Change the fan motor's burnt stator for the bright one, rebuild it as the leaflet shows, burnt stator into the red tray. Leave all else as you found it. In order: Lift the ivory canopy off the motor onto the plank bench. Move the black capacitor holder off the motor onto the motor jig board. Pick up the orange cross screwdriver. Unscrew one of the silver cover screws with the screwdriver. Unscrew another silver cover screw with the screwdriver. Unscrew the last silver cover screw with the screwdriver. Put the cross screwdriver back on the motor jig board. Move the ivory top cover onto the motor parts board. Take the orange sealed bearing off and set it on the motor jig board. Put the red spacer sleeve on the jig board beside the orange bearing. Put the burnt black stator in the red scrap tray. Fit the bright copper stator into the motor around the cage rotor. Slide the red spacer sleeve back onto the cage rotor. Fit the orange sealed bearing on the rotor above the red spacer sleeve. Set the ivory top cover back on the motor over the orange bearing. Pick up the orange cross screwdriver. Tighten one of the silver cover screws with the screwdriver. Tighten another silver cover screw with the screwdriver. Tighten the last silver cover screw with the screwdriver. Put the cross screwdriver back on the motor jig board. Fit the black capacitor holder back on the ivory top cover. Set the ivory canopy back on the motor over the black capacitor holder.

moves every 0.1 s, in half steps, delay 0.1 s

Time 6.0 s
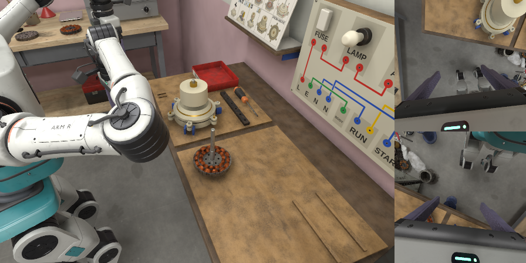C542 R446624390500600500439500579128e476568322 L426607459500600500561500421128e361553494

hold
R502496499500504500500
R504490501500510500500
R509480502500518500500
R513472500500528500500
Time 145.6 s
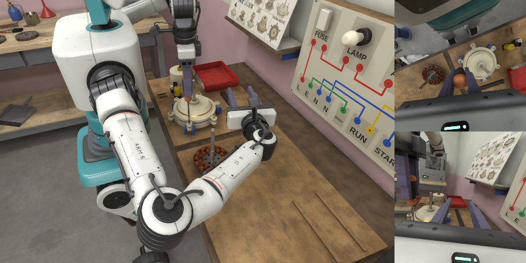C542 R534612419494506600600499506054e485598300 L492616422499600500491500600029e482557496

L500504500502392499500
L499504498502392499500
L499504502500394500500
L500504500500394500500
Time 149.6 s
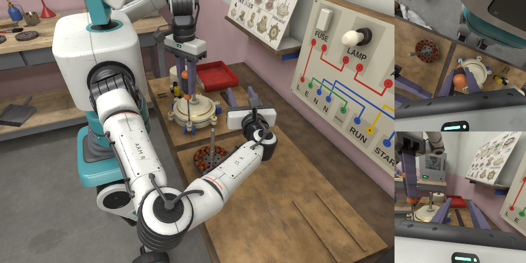C542 R534613419494506600600499506054e485598299 L492614422500600500424500566029e482556496

L499500498500606500500
L502500499500606500500e505514496
L499500498500606500500e500498500
L500500500500600500500e499496498
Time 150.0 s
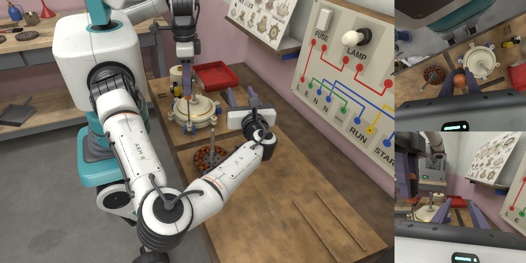C542 R534612419494506600600499506054e485598299 L492614422500600500505500600029e483561495

L499498498500562500500
hold
L500500500500504500500
hold
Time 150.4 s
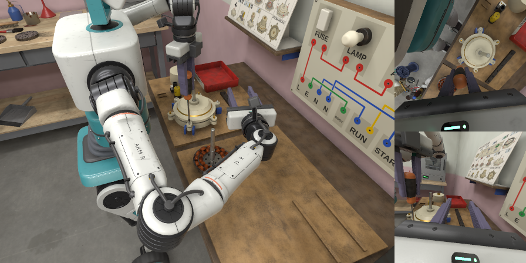C542 R534613419494506600600499506054e485598299 L492614422500600500550500586029e483561495

hold
L500508500
L501514502500492500500
L501510502500454500500
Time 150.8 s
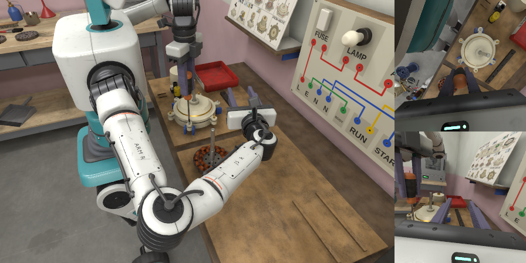C542 R534612419494506600600499506054e485598299 L492615422500600500551500586029e484561495

L501504502500414500500
L501504502500398500500e491474505
L501504502500394500500
L500504500502392499500
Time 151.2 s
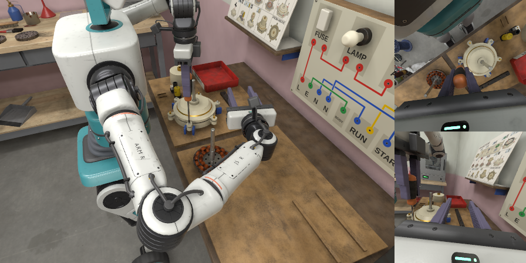C542 R534612419494506600600499506054e485598300 L492616422500600500510500599029e482558496

L498504501502392499500e487470500
L499504502500392500500
L499504502500392500500e485468500
L499504502500392500500
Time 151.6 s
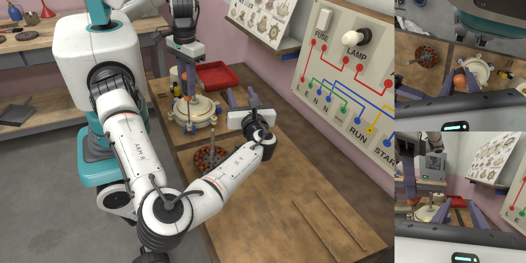C542 R534613419494506600600499506054e485598299 L492616422500600500436500576029e480553497

L498504499502392499500
L499504498502392501500e485466492
L500504500501392502500
L498504501500392500500e479464494
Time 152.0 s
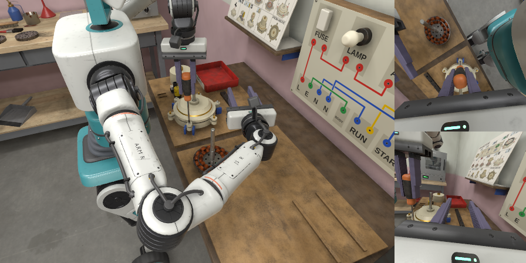C542 R534612419494506600600499506054e485598300 L491616422500600500400500496029e477545496

L498504501500392500500
L498504501500392500500e478464488
L498504501500392500500
L498504501500392500500e474462483
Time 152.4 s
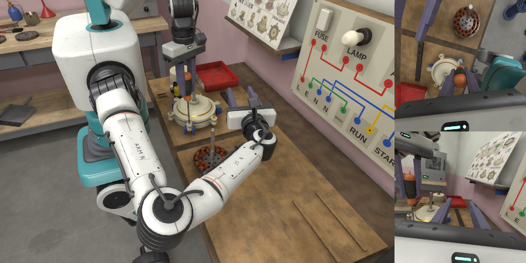C542 R534612419494506600600499506054e485598300 L491616422500600500434500425029e472538494

L500504500501394502500
L500504500501394502500e472464475
L498504501500392500500
L499504498502392499500
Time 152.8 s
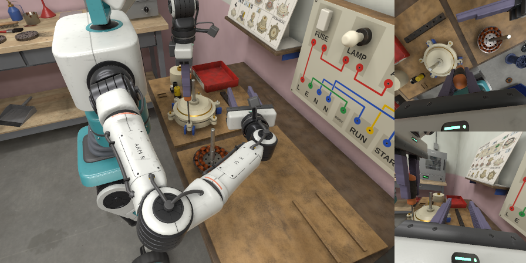C542 R534613419494506600600499506054e485598300 L491616422500600500508500400029e466530491

L499506496502392499500
L500506500500392500500e479478479
L500504500500400500500e492492494
L500498500500438500500
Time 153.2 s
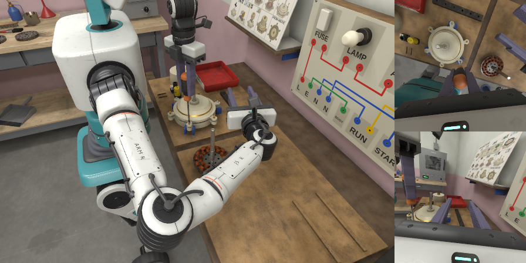C542 R534612419494506600600499506054e485598300 L491616422500600500578500437029e461524486

L500490500500484500500
L500490500500540500500
L500494500500584500500
L499500502500602500500
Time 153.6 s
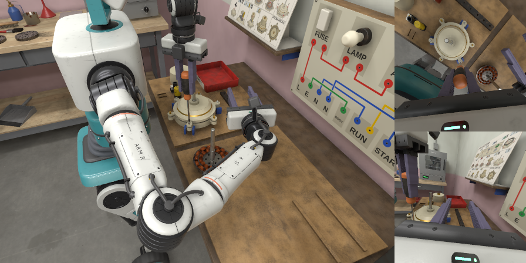C542 R534612419494506600600499506054e485598299 L491614422500600500589500455029e461525487

L499500502500606500500e532536524
L499500502500606500500
L501500502500606500500e527536513
L500500500502606499500
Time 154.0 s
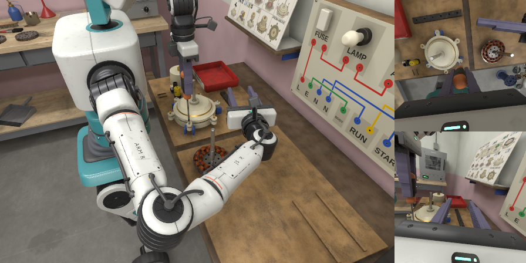C542 R534612419494506600600499506054e485597299 L491614422500600500533500406029e469533493

L499500498502606499500
L500500500500606500500e523534508
L501500502500606500500
L501500502500606500500
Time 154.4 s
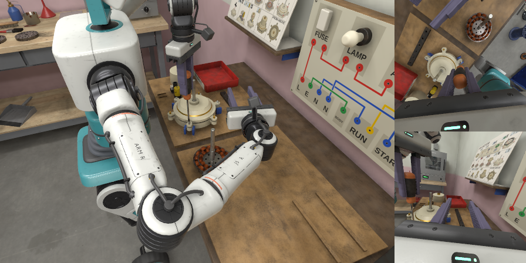C542 R534612419494506600600499506054e485597299 L491614422500600500446500416029e474541495

L500500500500606500500e518532503
L502500499500606500500
L502500499500606500500e508518500
L501500498502606499500
